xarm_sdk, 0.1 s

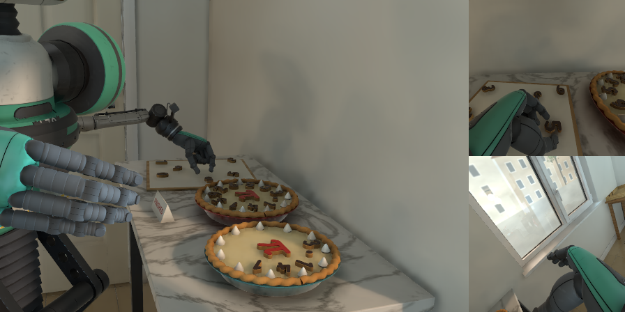R 420 -285 327, 35 85 -39, 93 -35 7, 96, tips 15 -12 123, 21 106 124, 4 106 125, -13 107 122, -28 104 102. L 133 624 45, 46 -38 -80, -62 -78 1, 17, tips 15 -24 124, 15 -69 125, 6 -43 74, -10 -40 66, -22 -39 60. Base. Camera 704 -653 473, -34 90 -27, 93 36 3
right.set_servo_cartesian([419.6, -284.5, 326.8, 169.7, -66.8, 78.7])
right.set_gripper_position(850)
right.move_thumb(14.9, -12.0, 123.1)
right.move_index(21.1, 105.6, 124.2)
right.move_middle(3.9, 106.3, 125.3)
right.move_ring(-12.5, 106.7, 121.6)
right.move_little(-28.1, 104.4, 102.2)
left.set_servo_cartesian([133.3, 624.0, 45.2, 179.3, -36.8, -38.1])
left.set_gripper_position(147)
left.move_thumb(15.1, -24.4, 124.2)
left.move_index(14.8, -68.9, 125.1)
left.move_middle(6.4, -43.3, 74.3)
left.move_ring(-10.0, -40.3, 66.3)
left.move_little(-21.7, -39.1, 60.0)
base.move(0.0, 0.0, 0.0)

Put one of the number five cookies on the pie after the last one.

right.set_servo_cartesian([419.8, -284.3, 326.8, 169.7, -66.8, 78.6])
left.set_servo_cartesian([134.3, 624.2, 43.9, 179.2, -36.8, -38.1])
left.set_gripper_position(150)
left.move_thumb(15.3, -23.9, 124.2)
left.move_index(14.6, -68.7, 125.1)
left.move_middle(5.6, -43.5, 74.1)
left.move_ring(-10.1, -40.3, 66.4)
left.move_little(-21.5, -39.1, 60.1)
base.move(0.1, -0.1, 0.0)
